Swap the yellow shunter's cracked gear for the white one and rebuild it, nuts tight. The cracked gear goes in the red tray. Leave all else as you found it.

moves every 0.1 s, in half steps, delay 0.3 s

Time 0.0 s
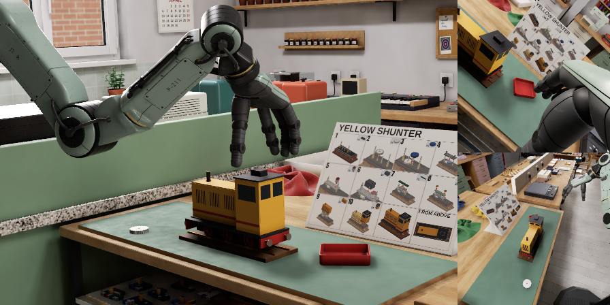C510 R510564597500600500561500579115t519487648i527625649m505626650r484626645e430550603

hold
R500498512
R499498528500502500500
R499496551
R499494574500504500500
R498494591500506500500
R498494598
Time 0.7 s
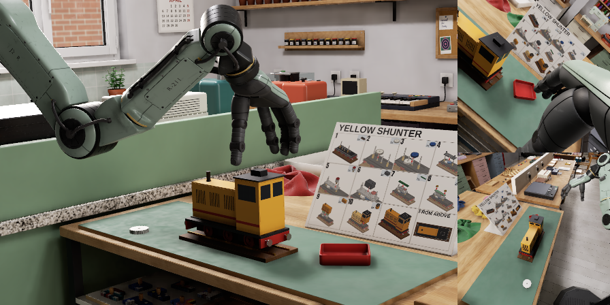C510 R510564601500600500562500578115t519487648i527625649m505626650r484626645e429551605

R499496600500504500500
R499502600501506498500
R496510601501506498500
R497514599500506500500
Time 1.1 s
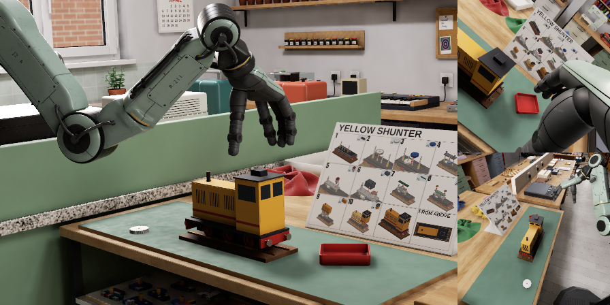C510 R510562621500600500565500576115t519487648i527625649m505626650r484626645e428555614

R498520598
R498526598503504499500
R499528593503506499500
R498528588501504498500
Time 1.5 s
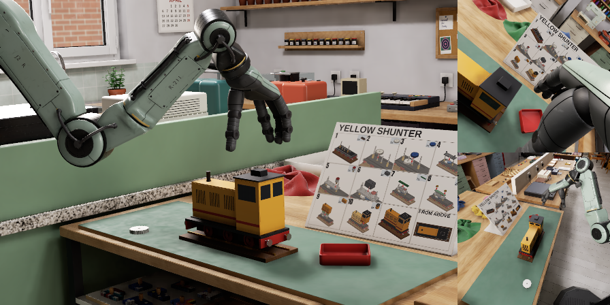C510 R509565643500600499568501573115t519487648i527625649m505626650r484626645e425559625

R498522572501502498500
R499516551501502498500
R499510528
hold
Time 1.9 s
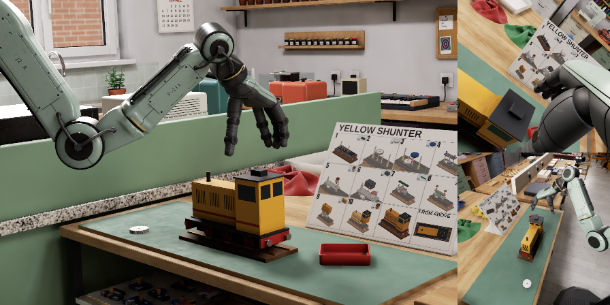C510 R509571663500600500571501571115t519487648i527625649m505626650r484626645e421562635

R500500500
hold
hold
hold
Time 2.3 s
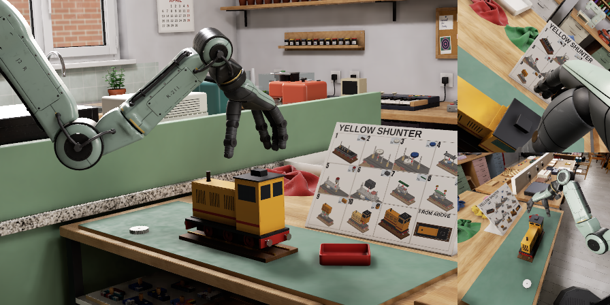C510 R509573668500600500571500570115t519487648i527625649m505626650r484626645e419562638

Ri501500500m501500500r500488501
Ri502500500m502500500r500451492
Ri503500500m502500500r501429465
Rm502500500r503438437
Rr502470443
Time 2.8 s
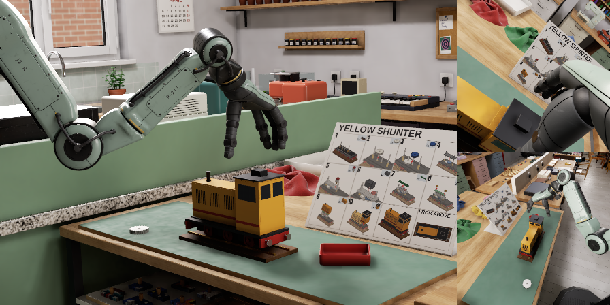C510 R509573668500600500571500570115t519487648i528625649m506626650r484619646e419563638

hold
hold
R502502501i500499500
R505512503500502500500t500504501i500494501m500496500
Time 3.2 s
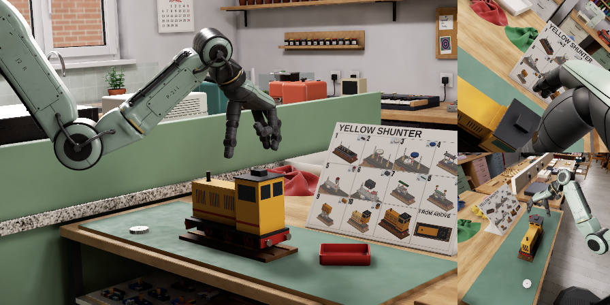C510 R509573668500600500571500570115t519487647i530625649m508626650r486548584e419563638

R511524505t500505501i500493501m500495500
R516542508500504500500t500504501m500495500
R519554507500504500500t500503501i501500500m501500500
R511558505t500511502i500497501m500496501r500500498
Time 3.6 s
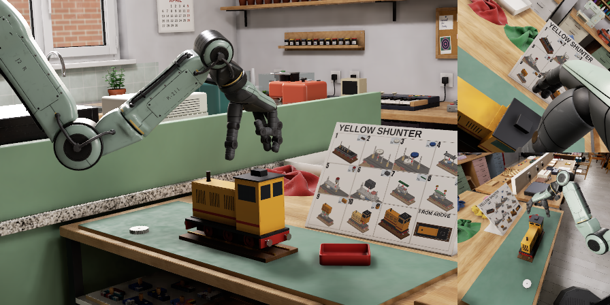C510 R510575669500600500572500570115t520489648i530621650m508624650r486549580e419563638

R503554502t500502500i501500500m500499500r500500499
R500544500t500504501i500498500m500497500
R500532500t500516502i499491501m500491500r500500498
R500518500t500498499i500501499m500500499r500500501
